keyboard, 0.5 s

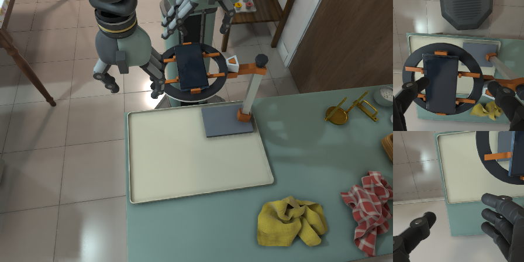R -113 421 342, -1 100 1, 99 1 13, 63, tips 0 -41 145, 23 40 146, 0 40 146, -23 40 146. L 34 423 526, -1 100 0, 99 1 14, 81, tips 0 51 145, 23 -93 137, 0 -48 147, -23 -96 135. Base. Camera 806, 3 87 49, 100 -4 0

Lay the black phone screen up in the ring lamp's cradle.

R> a1 s1 x1 L> d10 r8 w19 thumb 0 -1 0 index 0 -5 -4 ring 0 -2 -2
